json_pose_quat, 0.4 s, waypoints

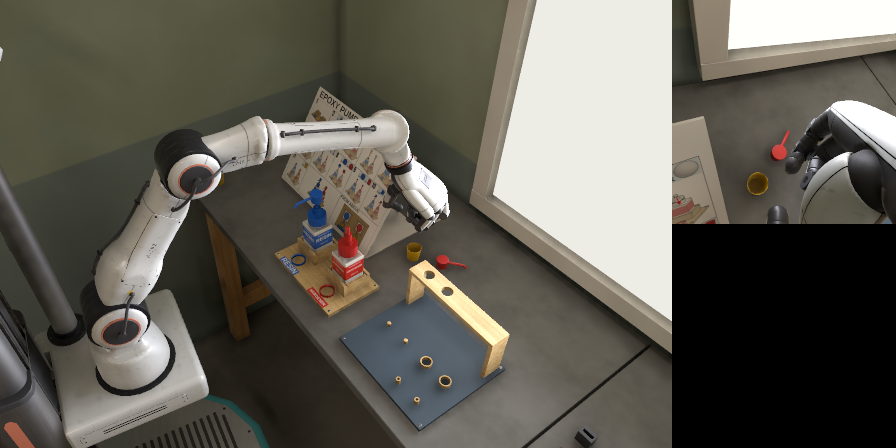R 758 7 978, -10 31 -95, 72 -63 -28, 24, tips 24 35 155, 24 98 156, 9 62 105, -14 57 94, -30 55 85. Base. Camera 125 -864 1942, 33 66 -68, 89 -45 -1
{"arm": {"position": [0.758, 0.007, 0.978], "rotation": [0.163, -0.904, -0.396, -0.015], "gripper": 0.024, "thumb": [0.024, 0.035, 0.155], "index": [0.024, 0.098, 0.156], "middle": [0.009, 0.062, 0.105], "ring": [-0.014, 0.057, 0.094], "little": [-0.030, 0.055, 0.085]}, "base": [0.000, 0.000, 0.000]}

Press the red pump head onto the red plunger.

{"arm": {"position": [0.795, -0.022, 0.946], "rotation": [0.074, -0.789, -0.609, -0.029], "thumb": [0.024, 0.035, 0.154], "index": [0.024, 0.099, 0.156]}}
